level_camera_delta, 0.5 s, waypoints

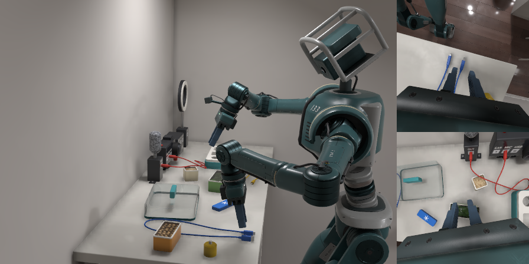R 63 494 1803, -43 90 -3, -6 1 100, 22. L 140 604 1346, 22 98 -3, -14 0 -99, 27. Base. Camera 666, 1 25 97, 100 -2 0

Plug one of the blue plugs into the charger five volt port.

R500500500 L523556497500507500500 B500500500
